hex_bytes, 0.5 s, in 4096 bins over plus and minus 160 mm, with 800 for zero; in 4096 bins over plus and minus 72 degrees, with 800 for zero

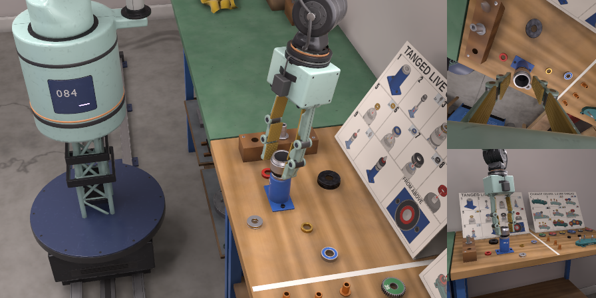R 125 819 968, -16 98 -11, 53 0 -85, 64. Camera 940, 0 63 77, 100 0 0

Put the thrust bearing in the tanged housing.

58484A85C8069E1931B28
